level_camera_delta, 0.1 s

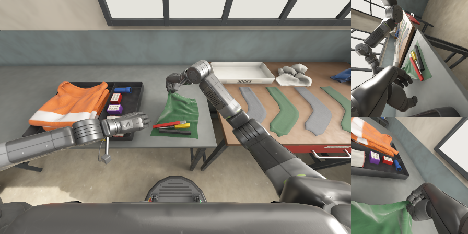R -20 441 475, -12 99 11, -72 -16 67, 0, tips 13 47 121, 21 55 125, 2 54 124, -12 49 122, -28 51 109. L -167 481 292, 0 81 58, -98 12 -17, 35, tips 15 -22 124, 21 -72 125, 4 -72 125, -12 -72 122, -28 -74 109. Base. Head 0 52. Camera 561, 0 82 58, 100 0 0

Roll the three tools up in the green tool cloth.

R485511518504490505500t508533478i498474487m503489494r500501500l500499500 L500500500500500500499t500500500i500500500r500500500l500500500 B500500500
